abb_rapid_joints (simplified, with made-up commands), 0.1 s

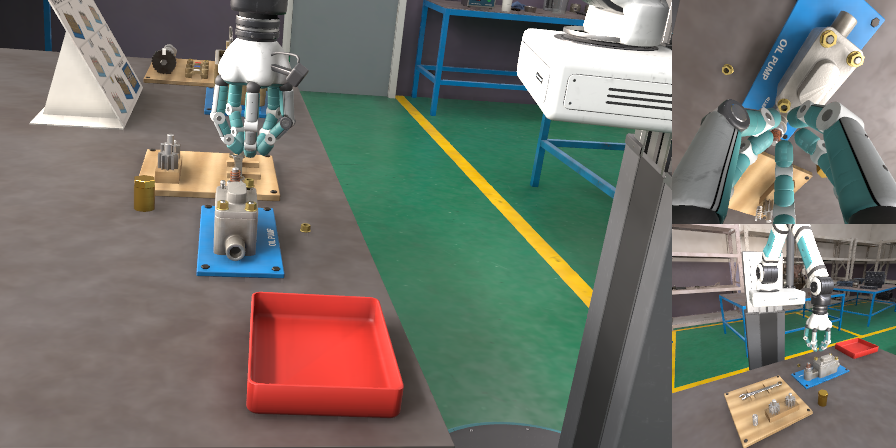R joints -12 34 110 0 36 22, 549 108 140, 0 0 -100, 99 -16 0, 21, tips 0 -19 146, 18 -6 147, 11 15 147, -11 15 147, -18 -6 146. Torso joints 715. Camera 346 1198 441, 6 -94 -35, -99 -10 9
MoveAbsJ [-12.4,34.2,110.0,-0.1,35.8,21.6], v10, fine, tool0;
g_MoveTo 21.5;
Set_thumb [0.0,-18.6,146.2];
Set_index [17.9,-5.8,146.7];
Set_middle [11.1,15.1,146.7];
Set_ring [-11.1,15.3,146.7];
Set_little [-18.0,-5.9,146.5];
Set_torso [715.1];

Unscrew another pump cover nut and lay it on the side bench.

MoveAbsJ [-12.4,35.4,109.8,-0.1,34.7,21.5], v50, fine, tool0;
g_MoveTo 21.8;
Set_thumb [0.0,-19.3,146.3];
Set_index [18.3,-5.8,146.4];
Set_middle [11.2,15.0,146.4];
Set_ring [-11.1,15.4,146.7];
Set_little [-18.4,-6.3,146.3];
